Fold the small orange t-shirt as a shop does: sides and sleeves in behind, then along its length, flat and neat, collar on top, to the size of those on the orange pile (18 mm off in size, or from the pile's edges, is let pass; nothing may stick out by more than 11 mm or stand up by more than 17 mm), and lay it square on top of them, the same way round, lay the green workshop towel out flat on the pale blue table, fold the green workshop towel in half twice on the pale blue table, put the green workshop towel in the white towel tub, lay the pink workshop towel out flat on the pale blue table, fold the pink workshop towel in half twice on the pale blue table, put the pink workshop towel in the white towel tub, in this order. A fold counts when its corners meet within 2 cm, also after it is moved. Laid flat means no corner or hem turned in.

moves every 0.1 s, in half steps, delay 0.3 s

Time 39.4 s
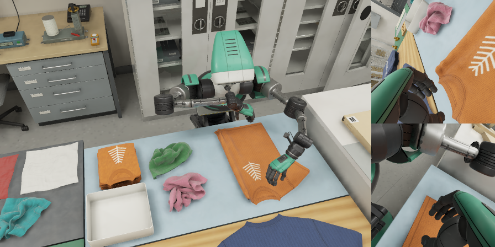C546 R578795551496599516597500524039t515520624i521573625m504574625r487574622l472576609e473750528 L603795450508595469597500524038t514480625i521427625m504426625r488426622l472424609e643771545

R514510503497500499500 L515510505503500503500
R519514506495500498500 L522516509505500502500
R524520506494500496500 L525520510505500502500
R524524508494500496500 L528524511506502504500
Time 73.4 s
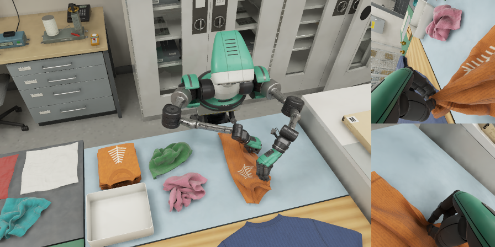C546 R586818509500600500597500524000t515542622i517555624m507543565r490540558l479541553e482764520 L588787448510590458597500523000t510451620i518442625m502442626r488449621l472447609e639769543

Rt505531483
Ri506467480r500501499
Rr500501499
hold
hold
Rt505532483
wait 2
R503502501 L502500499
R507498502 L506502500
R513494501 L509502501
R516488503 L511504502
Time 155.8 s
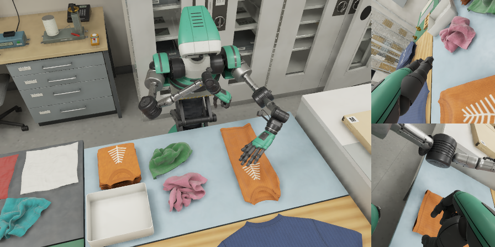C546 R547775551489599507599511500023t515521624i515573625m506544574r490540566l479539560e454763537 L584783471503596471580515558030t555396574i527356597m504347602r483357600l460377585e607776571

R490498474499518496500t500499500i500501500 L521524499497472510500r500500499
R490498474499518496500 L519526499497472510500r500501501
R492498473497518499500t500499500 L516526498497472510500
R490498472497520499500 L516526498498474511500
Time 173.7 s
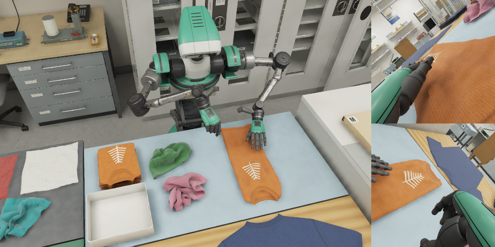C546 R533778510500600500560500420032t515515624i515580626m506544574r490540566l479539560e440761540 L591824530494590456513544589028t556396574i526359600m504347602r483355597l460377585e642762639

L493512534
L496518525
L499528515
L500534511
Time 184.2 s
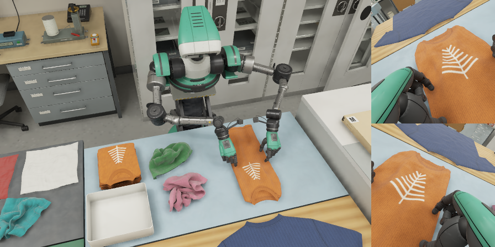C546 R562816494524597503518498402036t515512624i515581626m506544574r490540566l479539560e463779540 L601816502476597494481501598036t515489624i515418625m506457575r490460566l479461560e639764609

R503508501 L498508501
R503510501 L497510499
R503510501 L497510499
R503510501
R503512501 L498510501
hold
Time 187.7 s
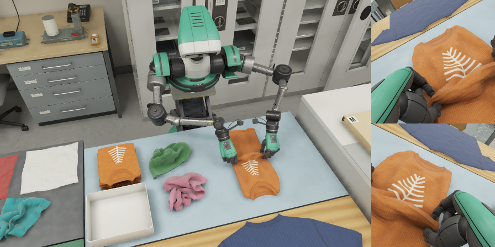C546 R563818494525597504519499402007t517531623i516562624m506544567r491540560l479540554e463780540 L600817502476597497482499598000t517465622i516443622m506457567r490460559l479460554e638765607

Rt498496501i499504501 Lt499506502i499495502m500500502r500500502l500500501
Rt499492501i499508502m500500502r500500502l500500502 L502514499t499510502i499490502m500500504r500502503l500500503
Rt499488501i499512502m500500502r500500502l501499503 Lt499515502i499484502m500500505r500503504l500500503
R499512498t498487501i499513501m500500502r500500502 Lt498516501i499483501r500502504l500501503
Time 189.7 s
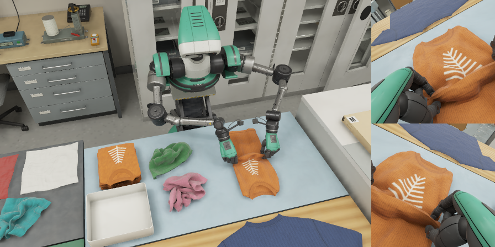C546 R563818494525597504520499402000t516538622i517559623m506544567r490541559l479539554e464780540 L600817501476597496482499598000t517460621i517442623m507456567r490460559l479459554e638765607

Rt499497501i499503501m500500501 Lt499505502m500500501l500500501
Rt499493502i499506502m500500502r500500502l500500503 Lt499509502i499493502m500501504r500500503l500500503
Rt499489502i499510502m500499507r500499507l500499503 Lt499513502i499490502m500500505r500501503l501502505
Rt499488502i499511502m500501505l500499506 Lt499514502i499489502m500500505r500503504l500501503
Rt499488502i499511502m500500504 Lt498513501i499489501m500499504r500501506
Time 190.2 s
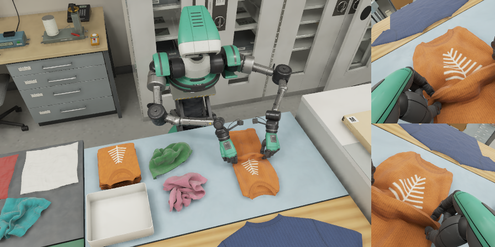C546 R563818494525597504520499402001t516535623i516559624m507544566r490542559l479540554e464780540 L600817501476597496482499598000t517463623i516441624m507456567r490458559l478459554e638765607

Rt498490501i498510501m500500502r500500502l501499502 L502514499t498511501i499490501l500500502
R499514496t498491501i499510502m500500502l500500501 Lt497510501i498491501m499500502r500500502
Rt497492500i498509501m500500502 Li498492501r500500501
Rt499502500i500501501 Lt499497500i499500500m500501501l501501501
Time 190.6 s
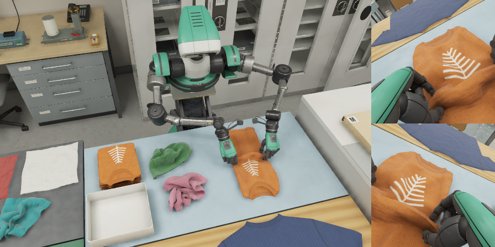C546 R563818494525597504520499402014t517526624i516566625m507544572r490541565l479539559e463780540 L600817501476597496482499598015t516474624i516433625m507456572r490460565l478460557e638765607

Rt500512498i501492498m500500499r500500498l501500499 Lt500485498i501511498m500501499r500499498l501500499
Rt501522495i502483495m500500497r500500497l501500497 L503514501t501474493i503522494m500500497r500500497l500500497
R499514498t502528491i504475491m500500497 Lt502469488i504528489m500500497r500500497l500500497
Rt502526489i504476490m500500497r500500497l501500497 Li503520491m500500497r500500497l501500498
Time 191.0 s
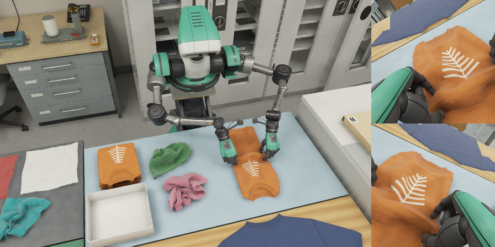C546 R563817494525597504520499402015t516526624i516568625m507544573r490541565l479539559e463780540 L600817501476597496482499598013t516473624i515433625m506457573r490460566l479461559e638765607

Rt501519492i502482493m500500497r499500497 L502510499t500487496i502512496m500500497r500500497l501499498
Rt501524489i503478490m500500497l500500498 Lt501486495i503513495m500500497r500500497l501499498
R497512499t502522490i504479491m500500497r500500497l500500498 L502512499i502513495m500500497r500500497l500500498
Rt501517494i503484494m500500497l500500498 Lt500490497i501509497m500500497r500500497l500500498
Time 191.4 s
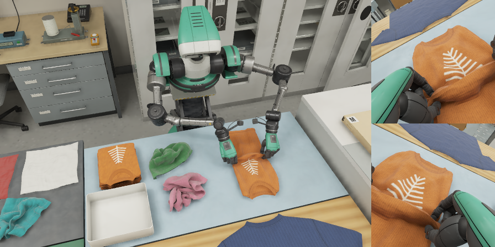C546 R563818494525597505520500402000t517538622i516557622m507544569r490540561l479539556e464780540 L600818502476597497482499598000t517461621i516444622m506456569r490460562l479460555e638765607

R499514498t500511497i501489497m500500497r500501497l500501498 Lt499495499i500505499m500500497l500500498
Rt500512496m500500497l500501498 Lt500491498i502508498m500500497r500499498l500499498
Rt500511497i501490497m500501498 L502514499t500492498i501508498m500499498
R499514498t501519493i503483493r500501499l500501499 Lt500485494i502515494r499498499
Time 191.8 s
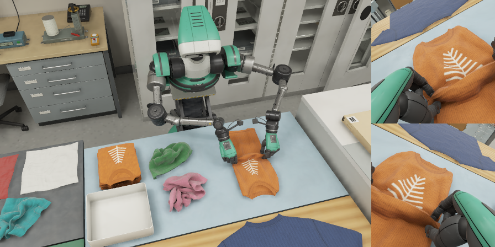C546 R563818494525597504519499402000t517538622i517557623m507544565r490541558l479540553e463780540 L600817501476597496482499598000t517461622i516444623m506456565r490460558l479460552e638765607

Rt501521491i503481492 Lt501481492i503518492l500499500
Rt503530485i505472486r500501499l500501499 Lt503472486i506527486
Rt503532483i506470484r499501499 Lt503470484i505529484r500498499
L500514500i504530483
R499514498t503533483i506469483 Lt503469483
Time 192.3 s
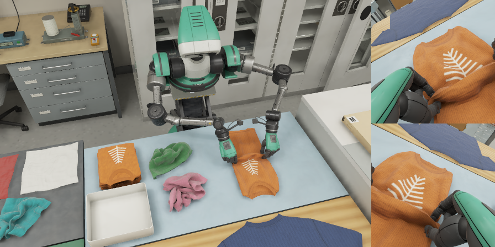C546 R563818494525597504520499402000t516538623i516557623m507545563r490542557l478541551e464780540 L600817502476597496482499598000t518460622i519444624m506455563r490458557l478458551e638765607

hold
Rt503533482 Li506531483
Rt503534482i506468482
R499514498
Lt503468483i506531482
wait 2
R499510498 L503510501
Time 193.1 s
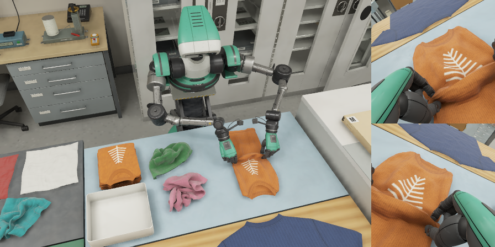C546 R563818494525597504519499402000t517539623i517557624m507545563r489542556l478541551e463780540 L600817501476597496482499598000t517460622i517444624m506455563r490457556l478458551e638765607

R499504498 L503504501
R499496498 L502498499
R499488498 L502488499i506532482
R499478498 L502478499
R500472500 L502472499t503467482
R498472501 L501472502
R498472501 L501474502i507532481
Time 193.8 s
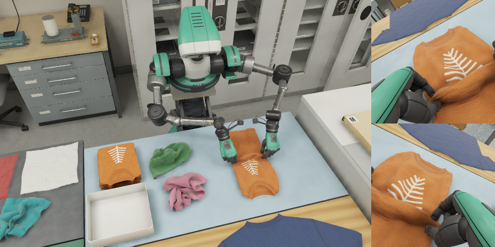C546 R563816494524597505519500402000t517539623i516557624m507545563r489542556l478541551e464779540 L600816501476597497482498598000t517460623i517444624m506455563r490457556l478458551e638764607

R500472500 L500472500
R500472500 L500472500
R500476500 L500474500
R500478500 L500478500
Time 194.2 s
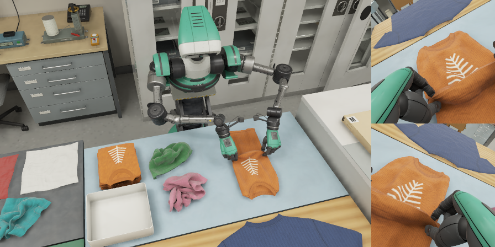C546 R562810494524597505519500402000t517539623i516557624m507545563r489542556l478541551e464777539 L600810502476597497482498598000t516460623i516444624m506455563r490457556l478458551e638763607

R500482500 L500482500
R500486500 L500486500
hold
hold
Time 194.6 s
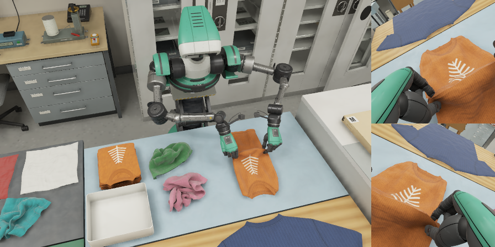C546 R563806494525597505519500402000t517539623i516557624m507545563r489542556l478541551e464775539 L600805501476597497482498598000t516460623i516444624m506455563r490457556l478458551e638762607

hold
hold
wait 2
R500502500 L500502500
hold
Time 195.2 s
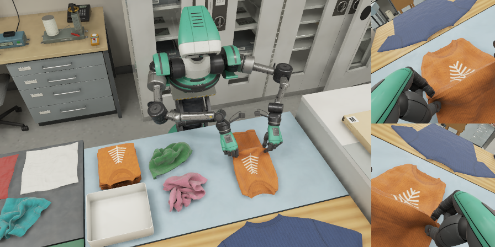C546 R563804494524597505519500402000t517539623i516557624m507545563r489542556l478541551e465775539 L600804501476597497482498598000t516460623i516444624m506455563r490457556l478458551e638762607

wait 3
R499494503 L500494500
R498488501 L500488500
R498480501 L501480502498498501500
R498476501 L501476502
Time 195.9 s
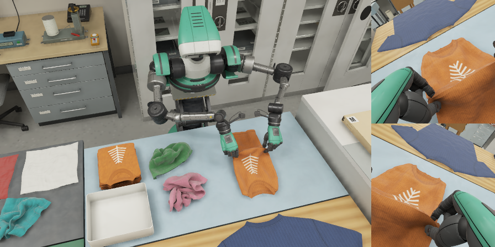C546 R563805494524597505519500402000t517539623i516557624m507545563r489542556l478541551e465775539 L600804501476597497482498598000t516460623i516444624m506455563r490457556l478458551e638762607

R501472502498500501500e500482496 L501472502
R501470502 L501470502498500501500
R498468501 L501468502
R498466501497500499500i507467481 L503466501496500500500
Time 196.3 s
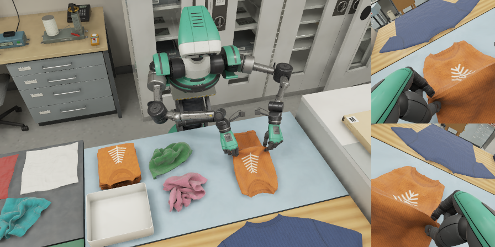C546 R562801494525597505519500402000t517539623i516557624m507545563r489542556l478541551e465773538 L600800501476597496481499598000t516460623i516444624m506455563r490457556l478458551e638761607

R499466503 L500468500
R499468503 L501470502e501486502
R498468501500502500500 L501468502498498501500
R500466500498502501500 L503466501
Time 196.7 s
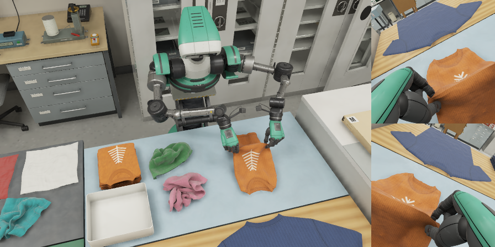C546 R562795494525597503519498402000t516539623i516557624m507545563r489542556l478541551e465770538 L601794501476597494481501598000t516460623i516444624m506455563r490457556l478458551e639760608

R500466500 L500468500
R499468503 L500468500497500499500
R498468501497500499500 L500468500
R498466501 L501466502497500499500
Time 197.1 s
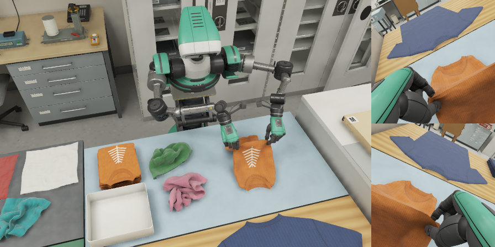C546 R562788494525597502518497402000t516539623i516557624m507545563r489542556l478541551e466766538 L601788502476597493480502598000t516460623i516444624m506455563r490457556l478458551e639757608

R498466501 L499466503498500501500
R498468501 L499468503498500501500
R500468500497502499500 L500468500498498501500
R500466500e502478499 L500468500497498499500
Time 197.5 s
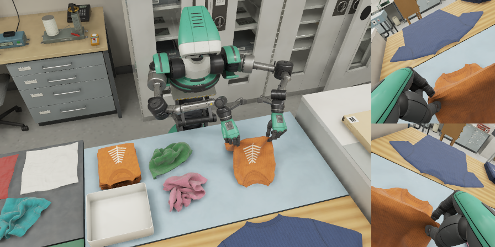C546 R562782494525597501518496402000t516539623i516557624m507545563r489542556l478541551e466764537 L601782502476597491480504598000t516460623i516444624m506455563r490457556l478458551e638756607

R499468503 L500466500
R499466503498500501500 L498466501497500499500
R498468501 L499468503
R498466501497500499500 L500468500498500501500
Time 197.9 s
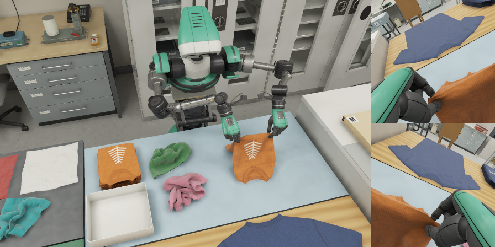C546 R562775494525597499517495402000t516539623i516557624m507545563r489542556l478541551e467760537 L601775502476597490479505598000t516460623i516444624m506455563r490457556l478458551e638755607

R498468501 L500466500498500501500
R499468503497500499500 L498466501
R498468501 L499466503497500499500
R498466501498500501500 L501466502
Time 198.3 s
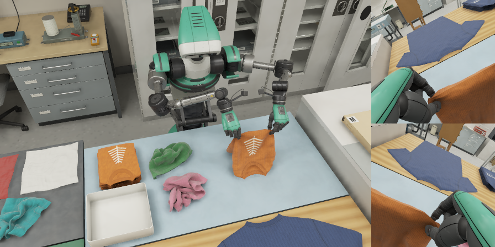C546 R562769494526597498517493402000t516539623i516557624m507545563r489542556l478541551e468757537 L601769501476596488479507598000t516460623i516444624m506455563r490457556l478458551e638753606

R500466500498500501500 L500466500497500499500
R500468500 L498468501e497482499
R498470501497502499500 L498470501498500501500e498482501
R498472501 L499472503498498501500e497488499
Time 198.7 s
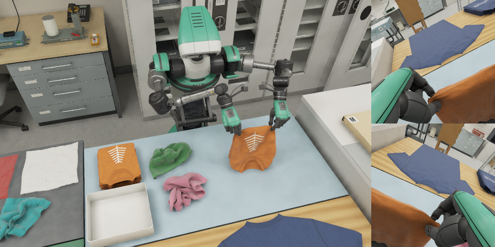C546 R561763494526597497517492402000t516539623i516557624m507545563r489542556l478541551e469754537 L601762502477596487479508597000t516460623i516444624m506455563r490457556l478458551e637752604

R499478503 L498478501e497500492
R500482500 L500484500e498498494
R498494501 L500494500
hold
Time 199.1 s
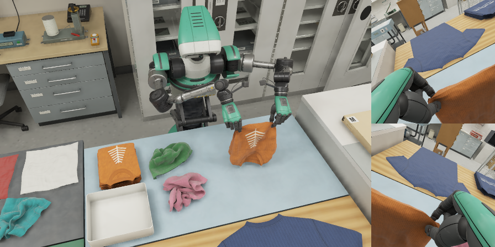C546 R561757494526596495516491402000t516539623i516557624m507545563r489542556l478541551e470751538 L601757502477596486478509597000t516460623i516444624m506455563r490457556l478458551e637749604

hold
hold
hold
hold
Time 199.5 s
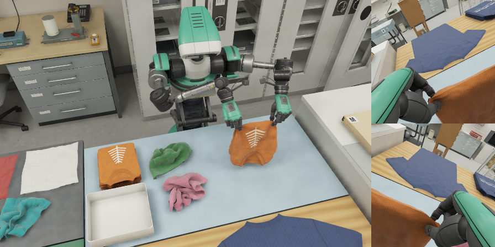C546 R561755494526596495516491402000t516539623i516557624m507545563r489542556l478541551e470751538 L601755501477596486478509597000t516460623i516444624m506455563r490457556l478458551e636749603

hold
hold
hold
hold
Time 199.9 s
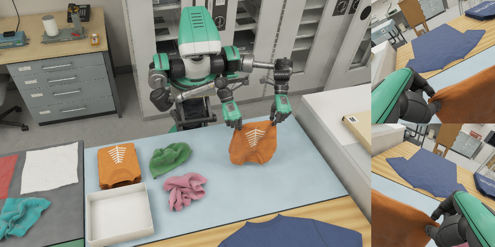C546 R561755494526596495516491402000t516539623i516557624m507545563r489542556l478541551e470751538 L601755502477596486478509597000t516460623i516444624m506455563r490457556l478458551e636749603

hold
hold
hold
hold
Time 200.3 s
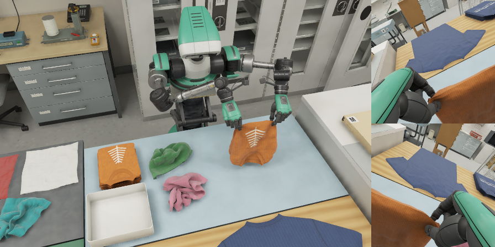C546 R561755494526596495516491402000t516539623i516557624m507545563r489542556l478541551e470751538 L601755502477596486478509597000t516460623i516444624m506455563r490457556l478458551e636749603

hold
R497492499498498501500 L496492500497500499500
R492482496497498499500 L492482496
R487472494497498499500 L485472495497502499500
R482466492496498500500 L480466492497502499500
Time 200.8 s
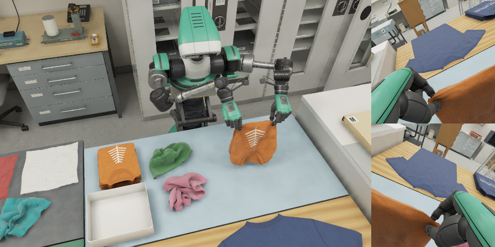C546 R561755494526597495517491402000t516539623i516557624m507545563r489542556l478541551e470751538 L601755501477596485478509597000t516460623i516444624m506455563r490457556l478458551e636749603

R479460491496496500500e484478502 L478462491495500498500
R474460488495496498500 L475460490495500498500
R472464487495496498500 L471464490495500498500
R469468486496496500500 L468468488496502500500
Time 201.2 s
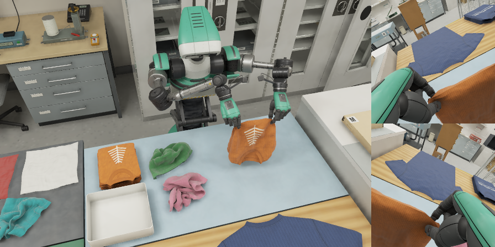C546 R558749492526596493518488402000t516539623i516557624m507545563r489542556l478541551e468748538 L597749500478596483479512597000t516460623i516444624m506455563r490457556l478458551e635747600

R469474486496496500500 L467474486496500500500
R467480485496498500500 L467480486496498500500
R467484485496498500500 L463484486496498500500
R464484483496498500500 L463484486496498500500
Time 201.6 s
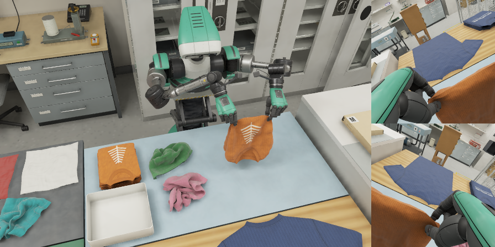C546 R552743489527596491521485403000t516539623i516557624m507545563r489542556l478541551e464746538 L591743497479596481480515597000t516460623i516444624m506455563r490457556l478458551e632744596

R462484484 L460484485t504467482e482480479
R460486483497498499500 L458486485497498499500
R459486481497498499500 L458486485496498500500
R456490480497498499500 L456490484496498500500
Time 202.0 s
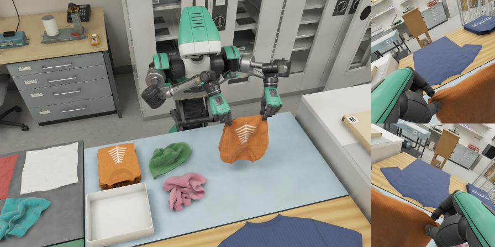C546 R545740485528595489522482404000t516539623i516557624m507545563r489542556l478541551e459746538 L584740494479595478478517596000t516460623i516444624m506455563r490457556l478458551e628741591

R454490479496498500500 L455490482496498500500
R454492481 L453492483
R455492482497498499500t504534482 L456494484497498499500
R460494483497498499500 L458494485497498499500
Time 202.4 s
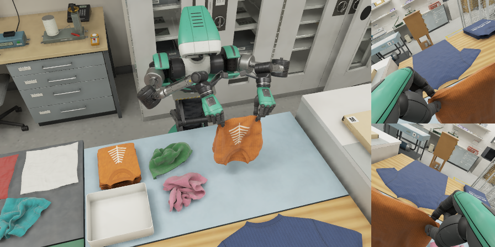C546 R537737481529595487523480405000t516540623i516557624m507545563r489542556l478541551e453747538 L575738491480595475477520595000t516460623i516444624m506455563r490457556l478458551e624739587

R467496486 L468496488497498499500
R475498490498500501500 L476498492497500499500
R488500496 L488500496
hold
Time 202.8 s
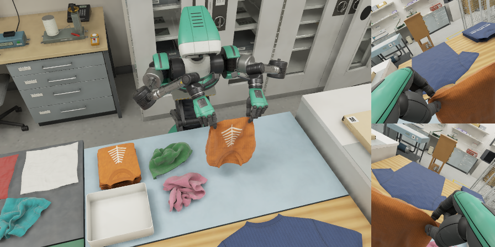C546 R529736478529595486524478405000t517540623i516558624m507545563r489542556l478541551e448748539 L567737488481595474476522595000t516460623i516444624m506455563r490457556l478458551e619737582

R500498500
hold
hold
hold
hold
